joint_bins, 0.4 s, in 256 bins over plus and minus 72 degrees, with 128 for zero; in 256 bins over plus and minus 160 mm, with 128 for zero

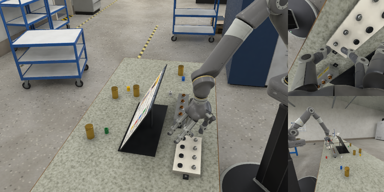R joints 14 35 2 111 -12 40 -17, 556 -115 77, 0 0 -100, 100 -8 0, 30, tips 0 -28 176, 30 125 157, 0 25 178, -30 124 157. Torso joints 857. Base. Camera 1185 576 854, -39 -75 -54, -88 47 -2

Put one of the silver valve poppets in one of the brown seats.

128 133 128 128 129 122 130 50 128 128 128 128 128 128 128 128 128 128 128 128 128 128 128 128
